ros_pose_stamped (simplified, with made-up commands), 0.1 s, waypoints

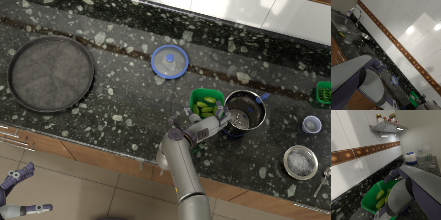R 582 -363 244, 80 -4 -60, 8 -98 17, 105, tips 16 -14 135, 27 96 139, 6 120 137, -17 111 134. L 260 102 434, 49 -82 -28, -81 -55 20, 106, tips 17 12 136, 28 -115 137, 6 -116 138, -18 -116 134. Camera 137 -183 1432, 34 -3 -94, 4 -100 5
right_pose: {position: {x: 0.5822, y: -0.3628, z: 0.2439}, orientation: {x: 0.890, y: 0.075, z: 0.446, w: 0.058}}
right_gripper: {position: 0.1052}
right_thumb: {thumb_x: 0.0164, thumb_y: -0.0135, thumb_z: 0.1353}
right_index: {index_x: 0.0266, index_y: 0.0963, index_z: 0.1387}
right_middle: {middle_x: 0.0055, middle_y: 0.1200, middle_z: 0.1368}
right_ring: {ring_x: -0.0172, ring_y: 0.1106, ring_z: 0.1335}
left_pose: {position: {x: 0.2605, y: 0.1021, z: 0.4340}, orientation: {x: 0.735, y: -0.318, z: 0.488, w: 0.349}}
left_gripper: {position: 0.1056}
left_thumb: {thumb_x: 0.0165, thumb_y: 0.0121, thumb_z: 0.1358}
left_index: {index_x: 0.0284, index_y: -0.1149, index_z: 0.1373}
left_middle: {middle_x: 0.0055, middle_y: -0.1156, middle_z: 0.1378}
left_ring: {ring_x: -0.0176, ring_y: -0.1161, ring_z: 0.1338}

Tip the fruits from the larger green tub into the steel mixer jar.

right_pose: {position: {x: 0.5602, y: -0.4331, z: 0.2566}, orientation: {x: 0.899, y: 0.088, z: 0.421, w: 0.082}}
right_gripper: {position: 0.0898}
right_thumb: {thumb_x: 0.0148, thumb_y: 0.0000, thumb_z: 0.1387}
right_index: {index_x: 0.0269, index_y: 0.0963, index_z: 0.1387}
right_middle: {middle_x: 0.0055, middle_y: 0.1081, middle_z: 0.1381}
right_ring: {ring_x: -0.0162, ring_y: 0.1046, ring_z: 0.1344}
left_pose: {position: {x: 0.2606, y: 0.1020, z: 0.4341}, orientation: {x: 0.735, y: -0.317, z: 0.488, w: 0.349}}
